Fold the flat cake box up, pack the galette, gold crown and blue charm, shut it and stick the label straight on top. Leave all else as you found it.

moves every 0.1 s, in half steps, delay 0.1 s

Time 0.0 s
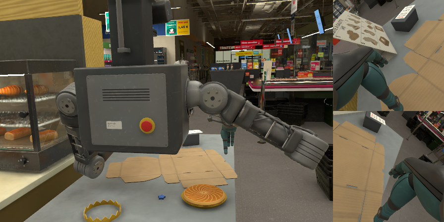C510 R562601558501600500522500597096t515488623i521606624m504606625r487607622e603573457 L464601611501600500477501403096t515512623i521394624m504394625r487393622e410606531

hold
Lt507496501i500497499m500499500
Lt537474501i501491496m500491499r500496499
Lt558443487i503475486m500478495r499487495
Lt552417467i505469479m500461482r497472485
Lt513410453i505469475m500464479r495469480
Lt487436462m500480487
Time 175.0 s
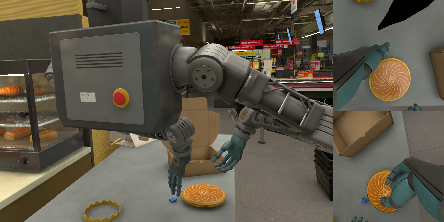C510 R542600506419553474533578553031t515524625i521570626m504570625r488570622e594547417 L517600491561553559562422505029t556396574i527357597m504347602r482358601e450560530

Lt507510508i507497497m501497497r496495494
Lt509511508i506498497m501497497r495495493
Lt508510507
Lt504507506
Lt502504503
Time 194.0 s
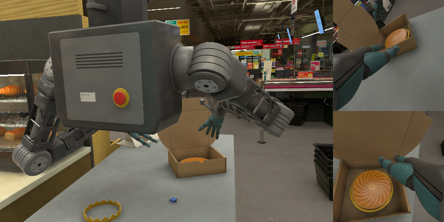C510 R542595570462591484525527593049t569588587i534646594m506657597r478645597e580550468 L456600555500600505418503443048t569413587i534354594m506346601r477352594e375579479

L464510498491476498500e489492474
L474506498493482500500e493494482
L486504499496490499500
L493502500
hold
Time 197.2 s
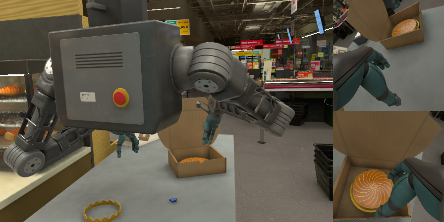C510 R538597569474596486512517598075t515502625i521589626m504595625r487594621e581549467 L449602555500600500427500432073t515496625i521410626m504405625r488405622e373578475

R476510492516472482500t500509500i500490500m500488500r500488500 Lt500491500i500511500m500512500r500511500
R477510491516474482500t500510500i500496500m500489500r500494500 Lt500491500i500511500m500512500r500512500
R476510492513474482500i500496500m500495500r500495500 Lt500492500i500512500m500512500r500512500
R478508493513472482500t500502500m500496500 Lt500492500i500511500m500512500r500512500
R478508493513474482500t500502500r500497500 Lt500491500i500506500r500511500
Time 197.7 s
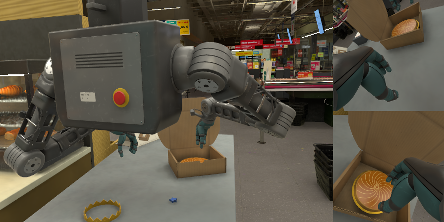C510 R533599568492599494491505600051t515514625i521580626m504580626r487581622e581550465 L449602555500600500427500432046t515485625i521425626m504422626r488421622e373578475

R486506495510484490500t500502499i500498499m500498499 Lt500491500i500504500m500506500r500506500
Rt500509498i500495499m500496499 Lt500495500m500504500r500503500
Rt500501500i501500500m500499500 Lt500497499i500503499m500502499r500501500
Rm500501500 Li500500499m500501500
Ri500503500 Lt500499500
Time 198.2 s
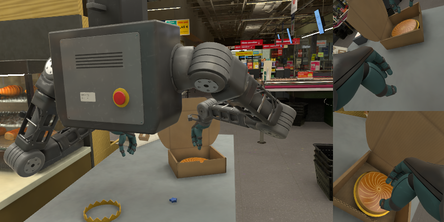C510 R531600567500600501479499598041t515520624i521575625m504576625r487579622e582550465 L449602555500600500427500432027t515475625i521433626m504432625r488432622e373578475

Rm500501500 Lt500499500i500499500 B495498500
B486496500
B475495500
B465493500
B456490500
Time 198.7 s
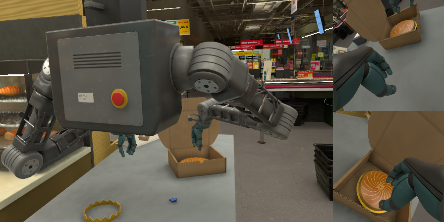C510 R530600562500600500479500598047t515516625i521578625m504578625r487579622e580550459 L448602550500600500427500432026t515474624i521433625m504432626r488432622e372578469

B448488500
B442486500
B437485499
B434486499
B433485500
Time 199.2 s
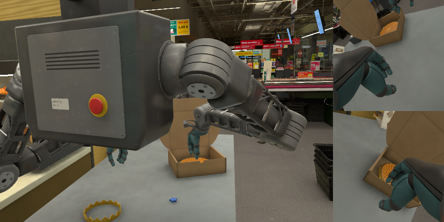C510 R523600534500600500479500598047t515516625i521578625m504578625r487579622e574550431 L442602521500600500427500432026t515474624i521433625m504432626r488432622e366578441

B434484500
B436485500
B440487499
B445488500
B451489500
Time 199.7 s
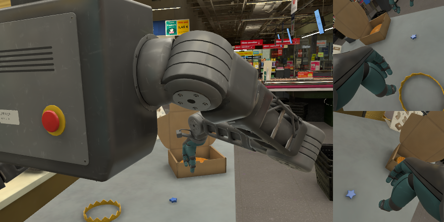C510 R514600495500600500480500598047t515516625i521578625m504578625r487579622e565550390 L433602483500600500427500432026t515474624i521433625m504432626r488432622e356578401

B459490500
B468492499
B478495500
B488498500
hold
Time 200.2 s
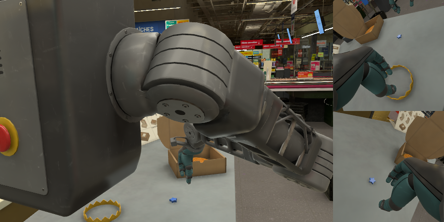C510 R511600478500600500480500598047t515516625i521578625m504578625r487579622e561550376 L429602465500600500427500432026t515474624i521433625m504432626r488432622e353578386

hold
hold
hold
hold
hold
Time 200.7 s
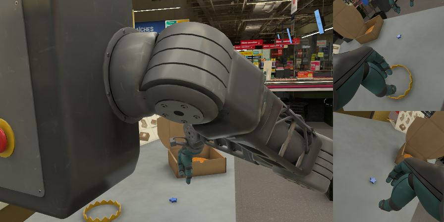C510 R510600477500600500480500598047t515516625i521578625m504578625r487579622e561550375 L429602465500600500427500432026t515474624i521433625m504432626r488432622e353578386

hold
R481520533 L498522499
R461542566 L498546496
R450550580 L495556496
R456552577 L497554498
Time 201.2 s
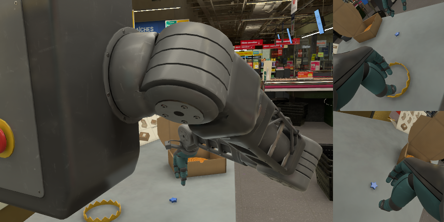C510 R504607488499600500479500598047t515516625i521578625m504578625r487579622e551553384 L429609465500600500427500432026t515474624i521433625m504432626r488432622e352577382

R468564556 L501554496
R479574535 L498550496
R491552516 L498532496
R496520505
hold
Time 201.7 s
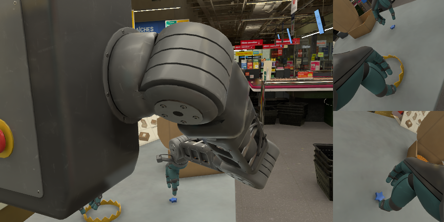C510 R499620497500600500479500598047t515516625i521578625m504578625r487579622e539555392 L428619464500600500427500432026t515474624i521433625m504432626r488432622e352577380

R503500500
hold
hold
hold
L500500503
hold
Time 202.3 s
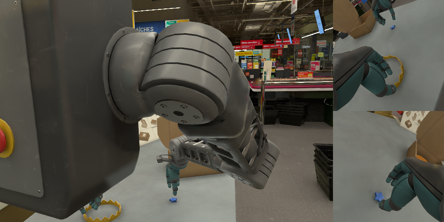C510 R499620497500600500479500598047t515516625i521578625m504578625r487579622e539555392 L429619464500600500427500432026t515474624i521433625m504432626r488432622e352577380

hold
hold
R500516500 L500518500
R498530499 L502534501
R498534496 L501538498
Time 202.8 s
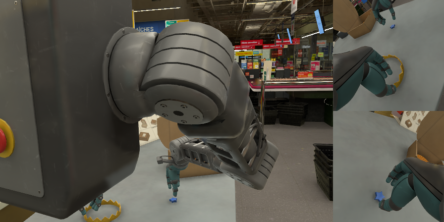C510 R499622497500600500480500598047t515516625i521578625m504578625r487579622e539556392 L429622464500600500427500432026t515474624i521433625m504432626r488432622e353577380

R498528499 L500532500
R500526500 L500530500
R500524500 L500526500
R500516500 L500516500
hold
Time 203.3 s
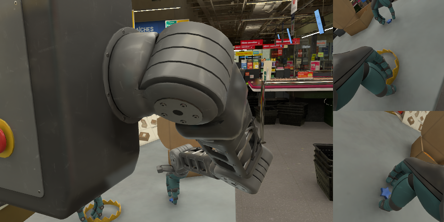C510 R499630497500600500480500598047t515516625i521578625m504578625r487579622e536558392 L429630464500600500427500432026t515474624i521433625m504433625r488432622e354578379

hold
hold
Rt500506499i500496500m500495500r500495500 L500502500t500495500i500504500m500505500r500506500
L500500500
Ri500496500r500495500 Lt500494500m500505500r500506500
Rt500504500i500496500m500495500r500495500 Lt500495500i500504501m500505500r500506500
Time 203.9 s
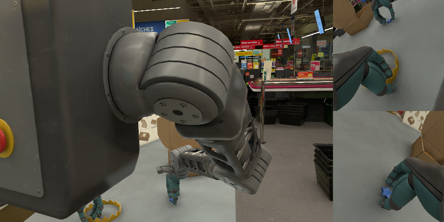C510 R499630497500600500479500598038t515521624i521574625m504574625r487574622e535558392 L429629465500600500427500432019t515471625i521436625m504437625r488437622e354578379

Ri500496500r500495500 Lt500495500m500505500r500506500
Ri500496500m500495500r500495500 Lt500495500i500505500m500505500r500506500
Rt500503500i500496500m500495500r500495500 Lt500495500i500507500m500506500r500506500
Rt500503500i500496500m500495500r500495500 Lt500495500i500507500m500505500r500506500
Rt500504500i500496500m500495500r500495500 Lt500495500i500507500m500506500
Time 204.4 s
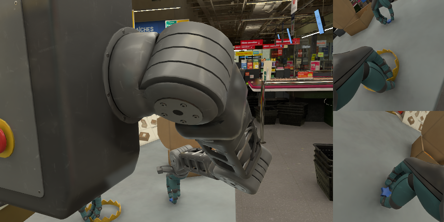C510 R499630497500600500479500598027t515525624i521568625m504566625r487566622e536558392 L429629465500600500427500432004t515463625i521443626m504445626r488447622e354578379

Rt500504500i500496500m500495500r500495500 Lt500494500i500507499
R500498500i500496500m500495500r500495500 L500498497t500496498i500505498m500501499r500504499
R500480500t499500500i501500500m500499500e513490502 L500482497t501492497i499506498m500500499r500502499
R500458500t500505498i500499499 L500460500t501488495i499507497m500501498r500503499
R502430501t500510498i500497499m500499499 L502432504t501487495m500502499e499500504
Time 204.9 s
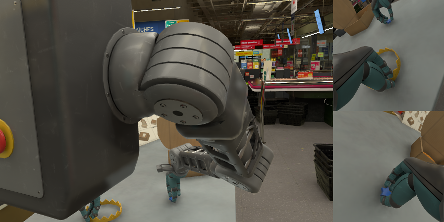C510 R499625497500600500479499598023t515526624i521566625m504563626r487560622e538556392 L429625464500600500427500432000t515462625i521446626m504448625r487449622e353578379

R500418500i500496499 L500418503t501487496i499509497
R500442500i500495499m500497498 L500444500t500488496r501503499
R501480498t500509498i500493499m500495498r500499500 L500480500m500502499
hold
R500500500 Lt500491497i500506497m500501499
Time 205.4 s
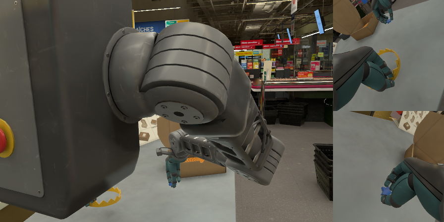C510 R499614497500600500480500598021t515528624i522565625m504563625r487559622e542553391 L429614464500600500427500432000t516461624i521446626m504449624r487449622e353577381

Rt501510497i499494498r500499500 Lm500501500
Li500506498
R499500502 Lt499491497
hold
hold
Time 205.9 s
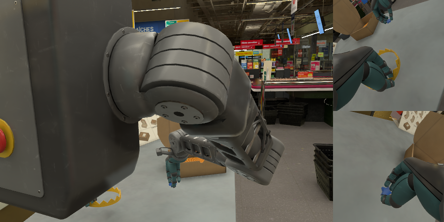C510 R499614497500600500479500598021t516528624i521565625m503563625r487558622e542553392 L429614464500600500427500432000t515462624i521446626m504449625r488449622e353577381

hold
R516502465 L542500497
R531506428 L585502493
R545508409 L611502488500498500500
R540506410 L607502487
R534506413 L600502492
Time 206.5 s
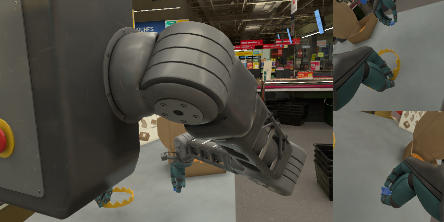C510 R504615485500600501480499598021t516528624i521565625m503563625r487558622e551556381 L443614463500600500427500432000t515462624i521446626m504449625r488449622e363582384

R536508412e556494425 L603502492e560518540
R540506410 L606502491e546512559
R538506411 L603500492e537506575
R536506415t499510498m501495499 L600502492t499489497i499508497m500502499e544502572
R537508413 L602502491t499489496e549498571
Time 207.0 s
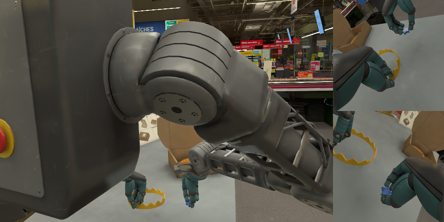C510 R515616459500600501480499598021t516528624i521565625m503563625r487558622e567554356 L474615460500600500427500432000t515462624i521446626m504449625r488449622e381587401

R538506411 L604502490t499488496e552492578
R535506419 L596500492r500503498e549486579
R521504451 L558500496e531488548
R508502483 L520500500e510494517
hold
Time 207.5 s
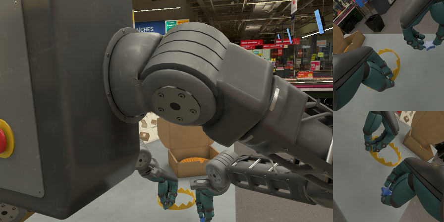C510 R523618440500600501480499598021t515528624i521565625m504563626r487558622e573548341 L495615457499600500427499432000t515462625i521446626m504449625r487450622e392585415

hold
R500498500t501511497 L501498498
R500490500e500490503 L501490498e498492499
R500474500e499474502 L498474499e498476499
R502458501e500460500 L499458502e498462499
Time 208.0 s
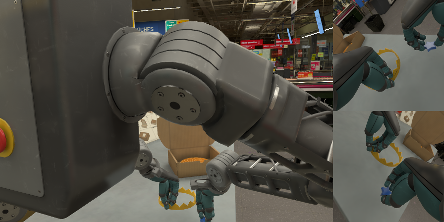C510 R522616440500600500479500598021t515528624i521565625m504563626r487558622e573546341 L495614457500600500427500432000t515462625i521446626m504449625r487450622e391582415

R500448500e502454501 L502448501e500456500
R500450500e502454501 L500450500e502456501
R500456500e500458500 L500454500e500458500
R500460500e499460502 L500460500e498458499
R500464500e499460502 L500466500e498458499
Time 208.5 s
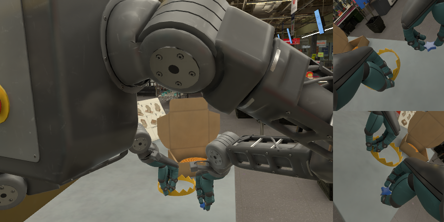C510 R522604440500600501479500598021t515528624i521565625m504563626r487558622e574536341 L495602457500600500427500432000t515462625i521446626m504449625r487450622e392573415

R500478500e496470502 L500478500e497466498
hold
hold
hold
hold
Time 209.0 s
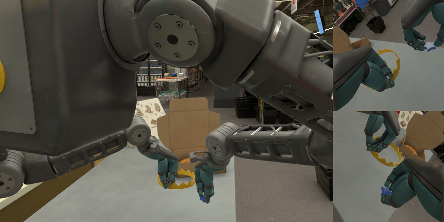C510 R522600440500600500479500598021t515528624i521565625m504563626r487558622e573530341 L495597457500600500427500432000t515462625i521446626m504449625r487450622e391566415

hold
L500500500 B503500500
B509502500
B518505500
B528506500
B537508500
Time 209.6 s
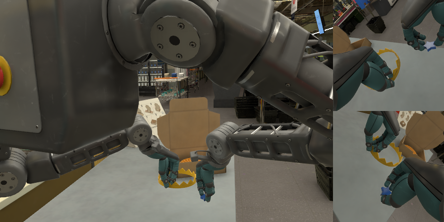C510 R523600443500600500479500598021t515528624i521565625m504563626r487558622e574530344 L496597460500600500427500432000t515462625i521446626m504449625r487450622e392567419

B545511500
B552512500
B558513501
Lt498488496m501502498r501502499 B563514501
B566515500
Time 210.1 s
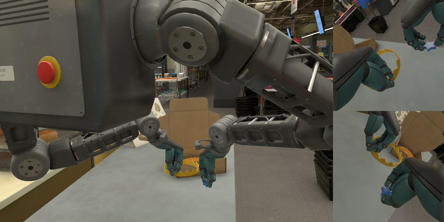C510 R530600472500600500479500598021t515528624i521565625m504563626r487558622e582530376 L502597489500600500427500432000t515462625i521446626m504449625r487450622e400567450

B567516500
B567516500
B567515500
Rm500494497 B565514500
B561514500
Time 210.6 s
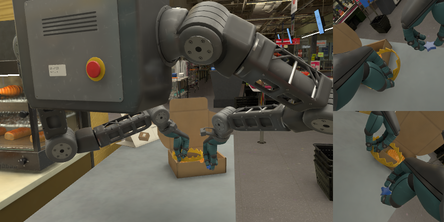C510 R537600505500600500479500598021t515528624i521565625m504563626r487558622e588530405 L510597522500600500427500432000t515462625i521446626m505449624r488449622e406567479

B555513501
B549511501
B541509500
B533508500
B524506500
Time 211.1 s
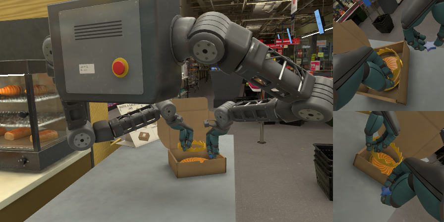C510 R544599534500600501479499598020t516528624i521564625m504562625r487558622e595530434 L516597551500600500427500432000t515462625i521446626m505449624r488449622e413567508

B515503500
hold
hold
hold
hold
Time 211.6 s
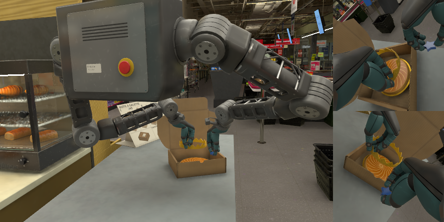C510 R545599540500600500479500598020t516528624i521564625m504562625r487558622e596530441 L518597557500600500427500432000t515462625i521446626m505449624r488449622e414567515

hold
hold
L500494503
L508462523e504484545
L512432544e516476566
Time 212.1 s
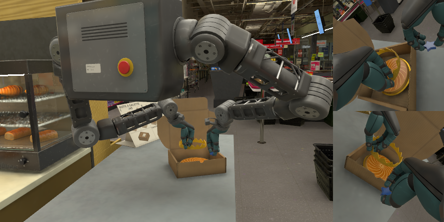C510 R545599540500600500479500598020t516528624i521564625m504562625r487558622e596530441 L518597557500600500427500432000t515462625i521446626m505449624r488449622e414566515

L511442548e517480550
L509482532
L503528512t500487495m499502499r500502499
L501556506
L500560500
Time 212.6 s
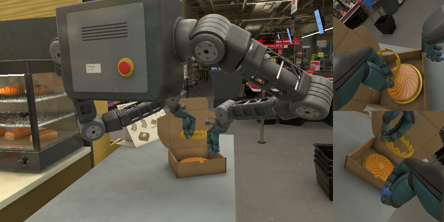C510 R545599540500600500479500598020t516528624i521564625m504562625r487558622e596530441 L520591566500600500427499432000t515461624i521446626m504449624r487449622e417563524

L500550497
L500540500
L499534502
L500532500
L498532499
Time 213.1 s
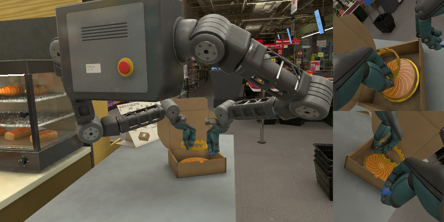C510 R545599540500600500479500598020t516528624i521564625m504562625r487558622e596530441 L520603566500600500427500432000t515461624i521446626m504449624r487449622e416564521

L500532500
L500532500
L500532500
L500532500
L500532500
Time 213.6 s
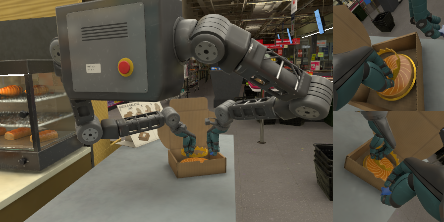C510 R545599540500600500479500598020t516528624i521564625m504562625r487558622e596530441 L520612566500600500427500432000t515461624i521446626m504449624r487449622e416565520

L500532500t499488496m501502500
L500532500
Rt499511497i500495499m501496498 L498532499
L498532499
L501530498
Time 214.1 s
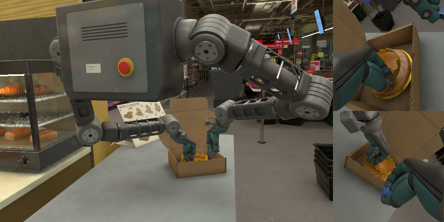C510 R545599540500600500479500598021t515528624i521565625m504563625r487558622e596530441 L520620566500600500427500431000t515461624i521446626m504449625r487449622e417565518

L500518500
hold
hold
Lt499490497i500504499m500501499
L498506499t500497499i500501500m500501500r500501500
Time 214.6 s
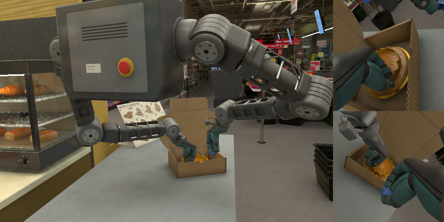C510 R545599540500600500479500598021t515528624i521565625m504563625r487558622e596530441 L521622566500600500427500431000t515462625i521448626m504450624r487449622e417565518

Lt500501500i500499500m500499500r500499500
Lt500503500i500496500m500496500r500496500
Lt500504500i500492501m500494500
L497504498t500506499i500489500m500490501r501492499
Lt500504499i500488500r500492500
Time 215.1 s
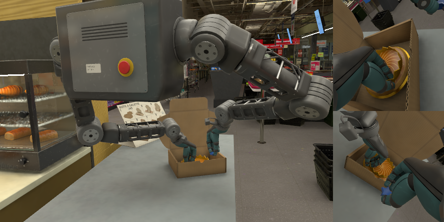C510 R545599540500600500479500598021t515528624i521565625m504563625r487558622e596530441 L521622566500600500427500432006t515466625i521446625m504445624r487445622e417565518

Rt501511497 Lt500501500i500489500
Lt500499500i500491500m500497500
L500498500i500494501
L500476500e491494516
L499448502i500499501e487492525
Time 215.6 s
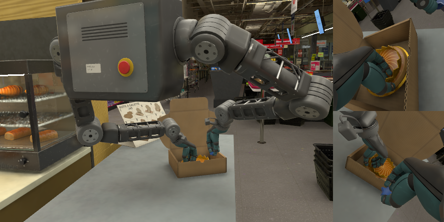C510 R545599540500600500479500598021t515528624i521565625m504563625r487558622e596530441 L521621566500600500427500432018t515468624i521433625m504438625r487438622e417565519

L496422505500498500500i500504500e487492520
L492412501500494500500i500506500e489494512
L477420498500484500500
L457436498500472500500
L444448498502466501500
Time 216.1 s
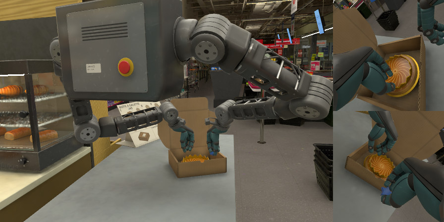C510 R545599540500600500479500598021t515528624i521565625m504563625r487558622e596530441 L517602566500600500433500426015t515468624i521438625m504438625r487438622e414564522

R496500505 L444452498502464501500
R487504530 L444452498500462500500
R476508559 L443454500499462502500
R468510573500502500500 L443454500499462502500
R468508573 L443452500500462500500
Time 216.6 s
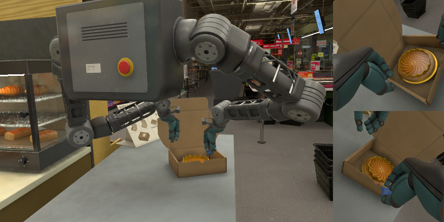C510 R541601549500600500479500598021t515528624i521565625m504563625r487558622e594533447 L501589566500600500462500408015t515468624i521438625m504438625r487438622e408566515

R469508572 L446452499500462500500
R468510573t502511497i500494498 L452448504500462503500
R470510575 L464440515500462503500e523498519
R470508575500502500500 L477430528500462500500e536490539
R470508575 L489426544500464500500e553486549
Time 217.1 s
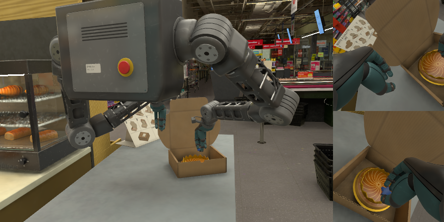C510 R534603568500600500480500598020t516528624i522565625m504563625r487558622e584539465 L489575568500600500497500400015t515468624i521438625m504438625r487438622e410567513

R472512569 L500426557500468500500
R483530542 L505436571499478502500
R494548515 L505450584502486501500
R500558497 L507464595
R500552497e484510501 L507474595
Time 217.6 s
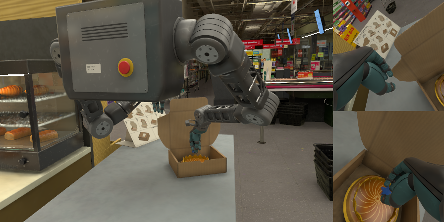C510 R529613580500600499481500598020t516528624i522565625m504563625r487558622e572543477 L489558589500600500519500402015t515468624i521438625m504438625r487438622e426559530

R500542500e488506503 L504484562500500500500
R502532501
R500528497 L500502500
R500522497
R499512502
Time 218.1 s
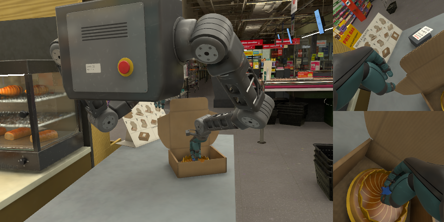C510 R529622580500600500481500598020t516528624i522565625m504563625r487558622e569545478 L490556597500600500519500402015t515468624i521438625m504438625r487438622e428556534

hold
Rt499511498i499494499m500495499
hold
hold
hold
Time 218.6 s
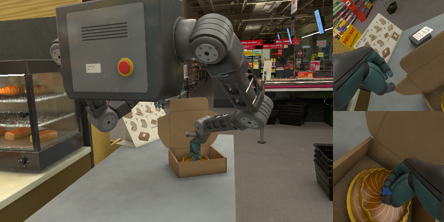C510 R529622580500600500481500598020t516528625i521565625m504563626r487558622e569545478 L490556597500600500519500402015t515468624i521438625m504438625r487438622e428557534

R501500498
L500500497
R501500498
hold
hold
Rt500508498i500496499m500496499
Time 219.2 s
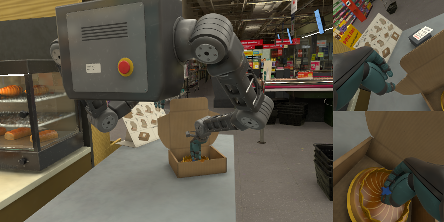C510 R529622579500600500481500598020t516528625i521565625m504563626r487558622e569545478 L490556597500600500519500402015t515468624i521438625m504438625r487438622e428557534

R500502500t500503499i500499499m500499499
Rt500499500i500501500m500501500r500501500
Rt500497500i500503500m500503500r500504500
Rt500495500i500505500m500505500r500506500
Rt500493500i500508500m500509500r500512500
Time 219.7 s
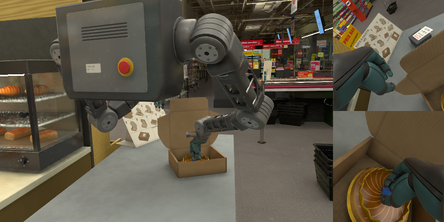C510 R529622579500600500481500598025t515526625i522567625m504565626r487560622e569545478 L490556597500600500519500402015t515468624i521438625m504438625r487438622e428557534

Rt500496500i500504500m500507500
Rm500503500r500507500
R500496500t500502500i499497500m500499500r500501500 Lt500507500i500494500m500494500r500493500
R500476500 L500502500t500508500i500492500m500492500r500491500
R500450500m500498500 L500504500
